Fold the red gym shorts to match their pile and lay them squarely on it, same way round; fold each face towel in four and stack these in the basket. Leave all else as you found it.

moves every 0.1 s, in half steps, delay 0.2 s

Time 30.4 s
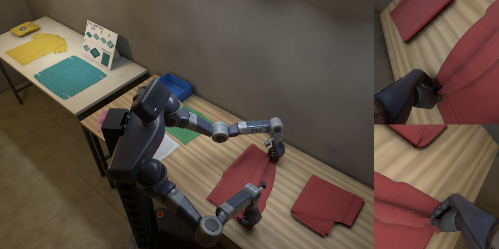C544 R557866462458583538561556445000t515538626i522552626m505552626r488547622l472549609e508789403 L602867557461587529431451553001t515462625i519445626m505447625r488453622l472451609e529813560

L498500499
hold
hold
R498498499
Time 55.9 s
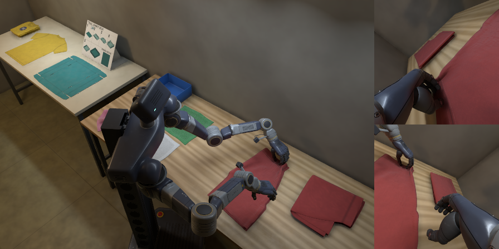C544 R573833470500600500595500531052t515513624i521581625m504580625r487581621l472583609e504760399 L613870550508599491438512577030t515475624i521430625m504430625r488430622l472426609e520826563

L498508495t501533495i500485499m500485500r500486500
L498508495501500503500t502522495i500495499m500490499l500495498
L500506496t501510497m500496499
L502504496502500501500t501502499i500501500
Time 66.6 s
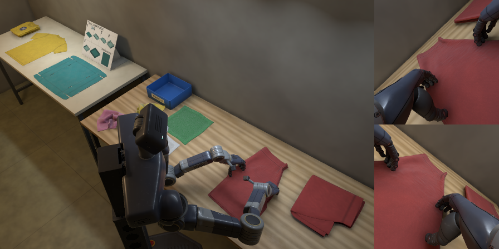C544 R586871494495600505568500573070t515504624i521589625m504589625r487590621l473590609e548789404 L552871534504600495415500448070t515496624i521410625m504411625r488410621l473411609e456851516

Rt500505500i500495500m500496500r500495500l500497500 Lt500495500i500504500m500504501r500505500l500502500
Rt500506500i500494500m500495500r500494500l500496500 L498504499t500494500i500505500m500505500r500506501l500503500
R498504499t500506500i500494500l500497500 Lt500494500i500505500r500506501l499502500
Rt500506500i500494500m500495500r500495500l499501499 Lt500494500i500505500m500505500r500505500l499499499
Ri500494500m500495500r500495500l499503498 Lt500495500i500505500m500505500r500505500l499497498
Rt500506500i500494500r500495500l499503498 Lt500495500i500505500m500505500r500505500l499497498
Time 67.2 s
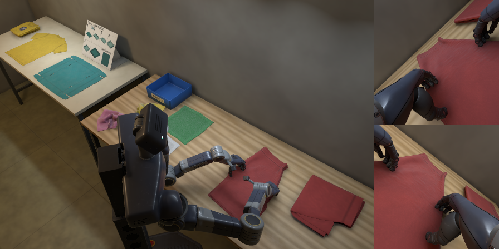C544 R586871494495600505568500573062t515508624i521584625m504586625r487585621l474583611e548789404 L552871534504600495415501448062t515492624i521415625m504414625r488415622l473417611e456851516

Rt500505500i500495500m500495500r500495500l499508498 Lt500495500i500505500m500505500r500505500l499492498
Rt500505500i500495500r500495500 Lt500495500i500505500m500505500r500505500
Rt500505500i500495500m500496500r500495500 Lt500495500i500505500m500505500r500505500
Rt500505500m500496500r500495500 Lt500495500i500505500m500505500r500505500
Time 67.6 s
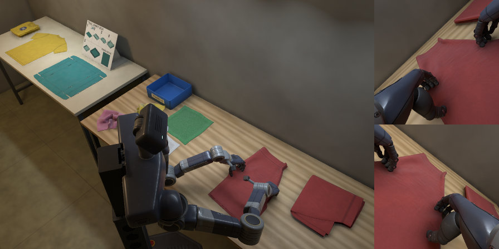C544 R586871494495600505568500573053t515511624i521578625m504581625r487579621l473586610e548789404 L552871534504600495415501448053t515488624i521421625m504419625r488420621l473414610e456851516

Rt500505500i500496500m500496500r500495500 Lt500495500i500505500m500505500r500505500
Rt500505500i500496500m500496500r500495500 Li500505500m500505500r500505500
Rt500505500i500496500m500496500r500495500 Lt500496500i500505500m500504500r500505500
Ri500496500m500496501r500495500 Lt500496500i500505500m500504500r500505500
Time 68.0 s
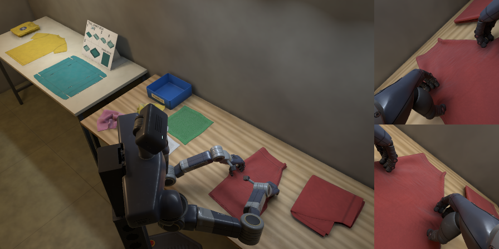C544 R586871494495600505568500573046t515514624i521574625m504578625r487572621l472590609e548789404 L552871534504600495415501448045t515485624i521426625m504423625r488424622l472410609e456851516

Rt500505500i500495500m500496501r500495500 Lt500496500i500506500m500504500r500505500
Rt499500500m500496500r500495500 Lt500495500i500506500m500504500r500505500
Rt500499500i500495500m500495500r500495500 Lt500501500i500506500m500504500r500505500
Ri500495500m500495500r500495500 Lt500501500i500507500m500504501r500505500
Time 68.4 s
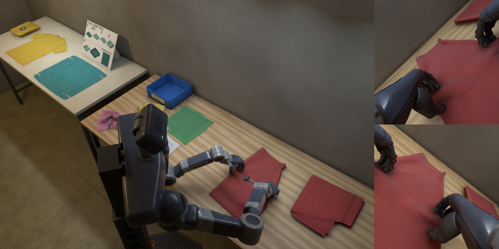C544 R586871494495600505568500573040t515517624i521569625m504574625r487566621l472590609e548789404 L552870534504600495415500448038t515483624i521431626m504427625r488429622l472410609e456851516

Ri500495500m500495500r500495500 Li500507500m500504501r500505500
Ri500495500m500495500r500495500 Li500508499m500505500r500505500
Ri500494500m500495500r500495500 Li500508499m500505500r500505500
Ri500494500m500495500r500495500 L496506498i500508499m500505500r500506500
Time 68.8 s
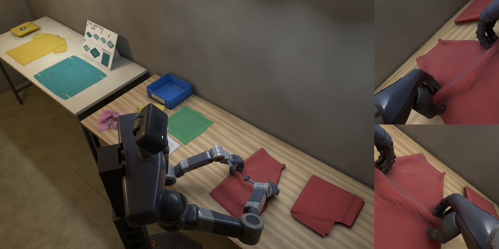C544 R586871494495600505568500573036t515515624i521564626m504569625r487560621l472590609e548789404 L553870534504600495415501448034t515484625i521437626m504432626r488434622l472410609e456851516

Ri500494500m499495500r500495500 Li500507500m500505500r500506500
Ri500494500m499495500r500495500 Li500507500m500505500r500506500
Ri500493499m500495500r500495500 Li500507499m500505500r500506500
Ri500493499m500495500r500495500 Li500508498m500505500r500506500
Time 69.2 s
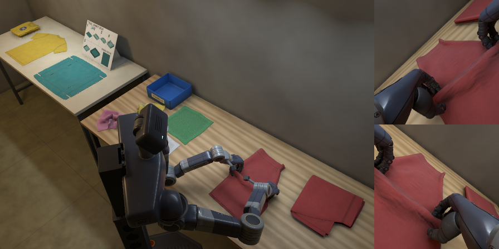C544 R586871494495600505568500573029t515516624i521557626m504563625r487554622l472590609e548789404 L553870534504600495415501448026t515484625i521445627m504439625r488441622l472410609e456851516

Ri500493499m500495500r500495500 Lm500505500r500506499
Rm500495500 Lm500505500r500506499
Ri500495499m500495500 Lm500505500r500506500
Ri500496499m500495500 Lm500505500r500505500
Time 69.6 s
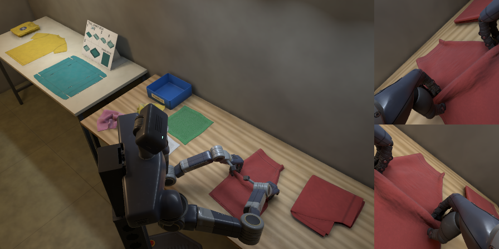C544 R586871494495600505568500573023t515516624i521551626m504557625r487548622l472590609e548789404 L553870534504600494415500448020t515484625i521452625m504445625r488448622l472410609e456851516

Rm500495500 Lm500505500
Rm500495500 Lm500505500
Rm500495500 Lt500494500i500499500m500500499
R497504497500500500500m500495500 Lt501482497i499505498m500502498
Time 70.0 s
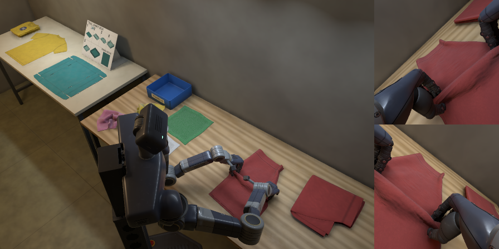C544 R586871494495600505568500573019t515515624i521547625m504552625r487547622l472590609e548789404 L553870534504600494415500448017t515484625i521453625m504450625r488452622l472410609e456851516

Rt501517498i499494498m500498499 Lt502471493i498511495m500505497l500501500
R497504497t502529494i498488495m501495497l500499500 Lt503466489i498515492m501508496
Rt503537489i498485492m501493495 Lt503470490i499515492m501509496l500501500
Rm501492496l500499500 Ll500502501
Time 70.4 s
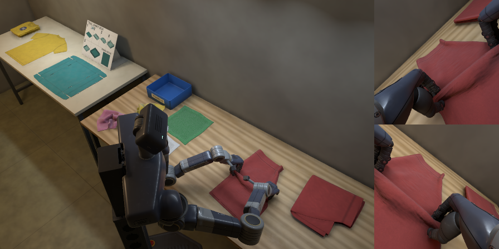C544 R585871494495600505568500574011t516520624i521545624m504548625r487547622l472590609e548789404 L553871534504600494415500448007t515474624i519454624m504451624r488453622l472411609e456851516

Rt502530490i496486493l500498501
Lt503470489m500510495
Rt503530489i498484492m500492496 L497506501l501499500
Rm500491496l501500500
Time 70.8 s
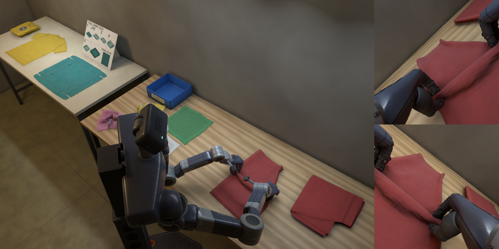C544 R585871494495600505568500573005t516526624i521546624m505547624r487547622l472588610e547789403 L552870534504600494415500448005t515473624i520454624m504451625r488452622l472413610e456851516

Rl501501499 Lt503470489m502510496
hold
hold
Lt503469489
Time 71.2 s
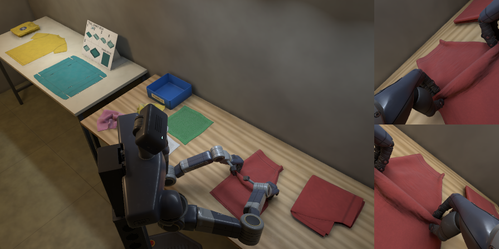C544 R585871494495600505568500573005t516526624i521547624m508546625r488547621l472587610e547789403 L553870534504600494415500448005t515473624i520454624m502453625r488453622l473412610e456851516

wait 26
R498498499 L495500502500500500500
R498490499e503488499 L495494502
R498482499501500498500 L497486503
R498476499 L497476501501500498500
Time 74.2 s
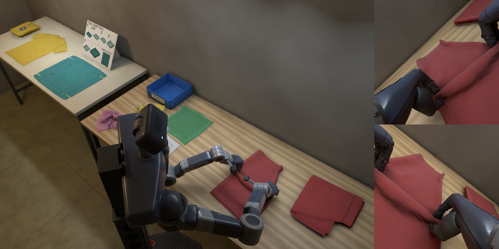C544 R585870494495600505568500574005t516527624i521547624m508546625r488546621l472586610e548788403 L552870534504600494415501448004t515472624i520453624m502452626r488453622l473412610e456851516

R499470497501500498500 L496470500
R496468498503500499500 L496468498501500498500
R498466499503500497500 L498468499501500498500
R498466499 L498466499502500496500
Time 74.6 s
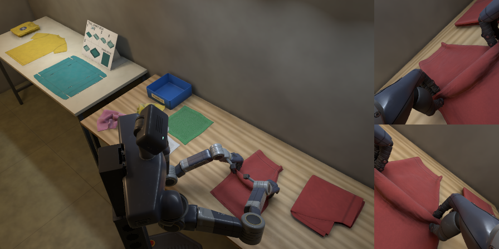C544 R585865494496600506568498574005t516527624i521547625m508547625r488546621l472586610e548785401 L552865534505600495415501448004t515472624i520453624m502452626r488453622l473412610e458851517

R498468499501500498500e501478494 L498466499
R498468499 L497468501501500498500e514494502
R498470499501500498500 L497472501
R496474498 L498474499501500498500
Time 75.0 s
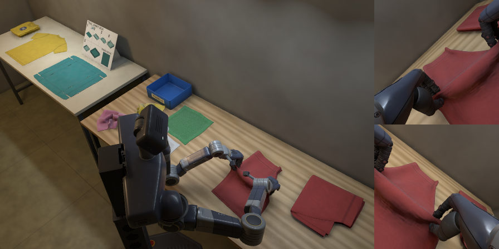C544 R585858494498600507568496574005t516527624i521547625m508547625r488546621l472586610e548780400 L552858534507600496415504448004t515472624i520453624m502452626r488453622l473412610e461851517

R496480498503500499500 L498478499
R498482499 L498482499
R498490499 L498490499
R498496499
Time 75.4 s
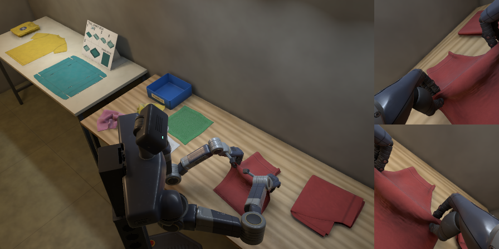C544 R585853494499600509568495573005t516527624i521547625m508547625r488546621l472587610e548778398 L552853534508600496415505448004t515472624i520453624m502452626r488453622l473412610e464850518

hold
hold
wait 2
R496490498 L498490499503500499500
R496482498501500498500 L498482499503500497500
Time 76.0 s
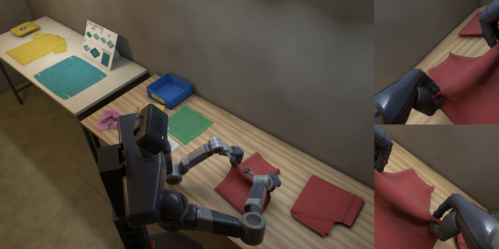C544 R586852494498600509568495573005t516527624i521547625m508547625r488547621l472587610e548778398 L552852534508600496415505448004t515472624i520453624m502452626r488453622l473412610e464850518

R498476499502500496500 L498476499
R498474499 L498474499502500496500
R498472499503500497500 L497472501
R497470501 L497470501502500496500
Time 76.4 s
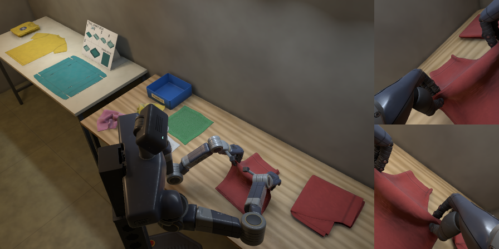C544 R586847494500600509568493573005t516527624i521547625m508547625r488547622l472587610e548776397 L552847534510599498415507448004t515472624i520453624m502452626r488453622l473412610e466850518

R498468499502502496500 L497468501503500497500
R496466498502502496500e498480495 L498466499503502497500
R496464498503500497500e497478492 L500464500503502497500
R497462501504500495500 L499462502503500497500
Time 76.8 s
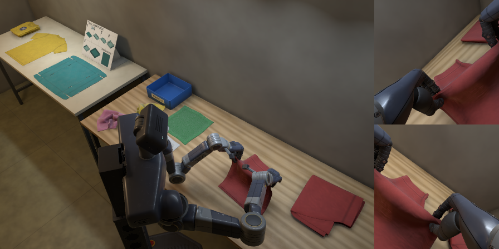C544 R586841494503599511568490573005t516527624i521547625m508547625r488547622l472587610e547772395 L552841534512599500415510449004t515472624i520453624m502452626r488453622l473412610e470849518

R497460501504502495500 L499460502502502495500
R498458499504504495500 L501458503503504493500
R497456501505504494500 L502456505505504494500
R498454499505506494500e495476496 L506454507505506494500
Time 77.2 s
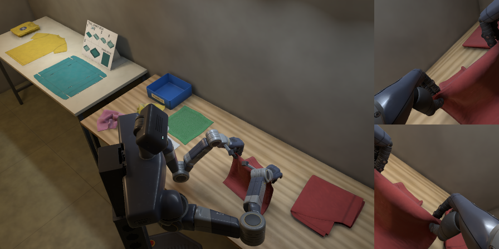C544 R586832494506599515569485571005t516527624i521547625m508547625r488547622l472587610e546768393 L553832535516599502414515451004t515472624i520453624m502452626r488452622l473412610e475847519

R498452499505508494500e495470498 L510452507505508494500
R500450500504510491500e495478496 L511450509506510492500
R500450500506510492500e495482496 L514452513506510492500
R498454499506510492500 L517454512506508492500
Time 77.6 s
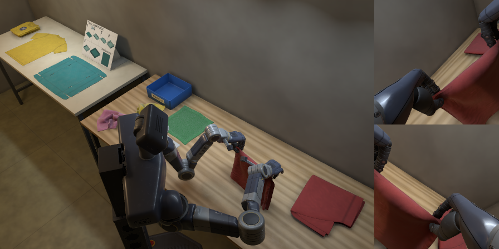C544 R586822495513598518572478566005t516527624i521547625m508547625r488547622l472587610e545763391 L556822537521598505413522457004t516471624i520453624m502452626r488452622l473412610e483844522

R499456502504512491500 L520458513506512492500
R502460501504514491500 L524460515504516491500
R503462503504516491500 L529462518504518491500
R505466504504520491500 L535464520504518491500
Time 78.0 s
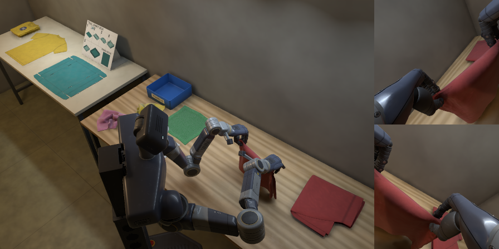C544 R587812495521596520576471559005t516528623i521548625m508547626r488547622l472587610e544760391 L561812540528596507410529466004t516471624i520453625m502452626r488452622l473412610e490840525

R504468506504520491500 L539468522504518491500
R504470506504520491500e503486523 L543470521503520488500
R506476505504520491500 L543474521503520488500
R507480508502520490500 L543480521504520491500
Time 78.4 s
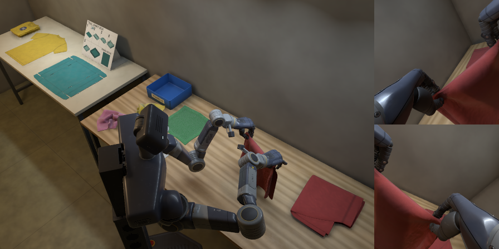C544 R589805496530593520582464545005t515528623i521548625m508547626r488547622l472587610e545757395 L571805545535593505409536480004t516471624i520452625m502452626r488452622l473412610e495835529

R507484508501520492500 L544484520502520490500
R509486509501520492500 L545484518500520491500
R511488509501520492500 L545486518501520492500
R509488510501520492500 L545488516501520492500
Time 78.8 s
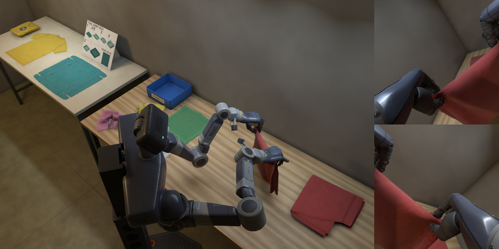C544 R592802498539591516585458532005t515528623i521548625m508548626r488547622l472587610e546756403 L581802549541591500409541495003t517471624i520452625m502452626r488452622l473412610e499831533

R509490510501520492500e502496545 L544490515501518492500
R508492512501520494500e501496547 L542492514501518492500
R508494512501518494500e501502547 L540494513501518492500
R506496511499516493500 L538494513501518494500
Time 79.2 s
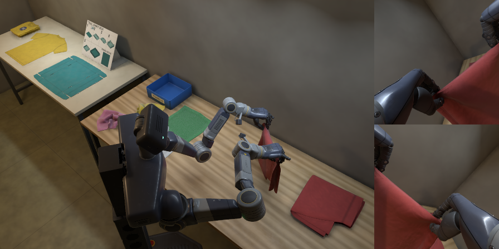C544 R595800501546588510586453518005t514528623i521548625m508548626r488547622l472587610e546756412 L592800553546589494412546510003t517470624i520452625m502452626r488453622l473412610e503825537

R506496511500516496500 L534494511501516494500
R504496511500516496500 L531496509501514494500
R502496510500516496500 L529496509500514496500
R502496510500514496500 L527496508500514496500
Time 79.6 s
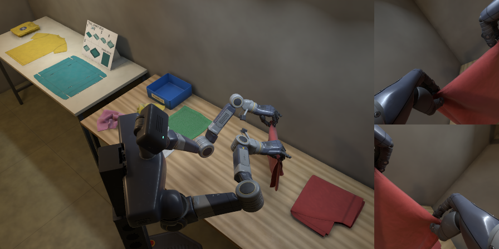C544 R597799504550586504586450507005t514528623i521548625m508548626r488547622l472587610e546757421 L601799555549587489416550521003t517470624i520452625m502452626r488453622l473412610e506820540

R502498510499512497500 L525496507500512496500
R502498510499512497500 L524496506500512496500
R500496509500512496500 L522496505500512496500
R499496508500510496500 L520496505499510497500
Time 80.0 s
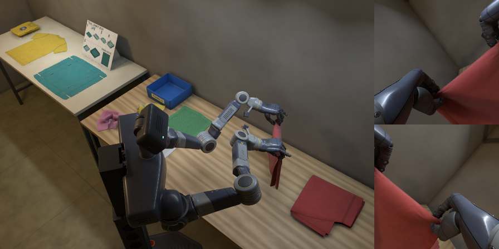C544 R598799506552585498585448499005t514528623i521548625m508548626r487547622l472587610e545758429 L607799557549585483420552529003t517470624i520452625m502452626r488453622l473412610e509814543

R499498506499510497500 L516496503499508497500
R500498504501508498500 L513496501502508496500
R497498501501504498500 L504498500501504498500
L499496497
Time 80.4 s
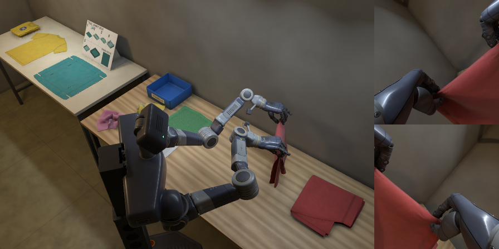C544 R598799508554584494584446492005t514528623i521548625m508548626r487547622l472587610e544760435 L612799559550584479423554535003t518470624i520452625m502452626r488453622l473412610e512808545

hold
hold
hold
hold
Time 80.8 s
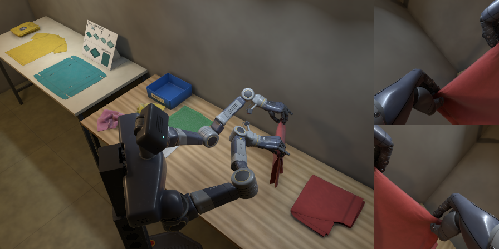C544 R598799508554584494584446492005t514528623i521548625m508548626r487547622l472587610e544760435 L612799559550584479423554535003t518470624i520451625m502452626r488453622l473412610e512808545

R500496496
hold
R498496495
hold
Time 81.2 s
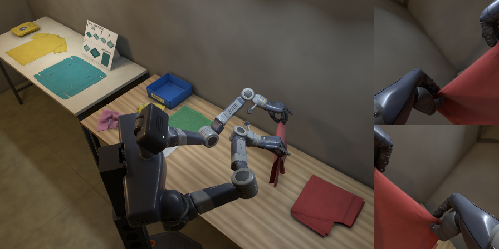C544 R599799508554584494584446492005t514528623i521548625m508548626r487547622l472587610e544760435 L612799559550584479423554535003t518470624i520451625m502452626r488453622l473412610e512808545

hold
hold
hold
hold
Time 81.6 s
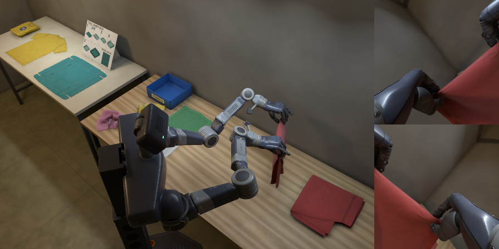C544 R599799508554584494584446492005t514528623i521548625m508548626r487547622l472587610e544760435 L612799559550584479423554535003t518470624i520451625m502452626r488453622l473412610e512808545

hold
hold
hold
hold
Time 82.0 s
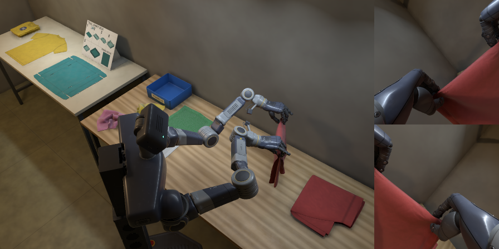C544 R599799508554584494584446492005t514528623i521548625m508548626r487547622l472587610e544760435 L612799559550584479423554535003t518470624i520451625m502452626r488453622l473412610e512808545

hold
hold
hold
hold
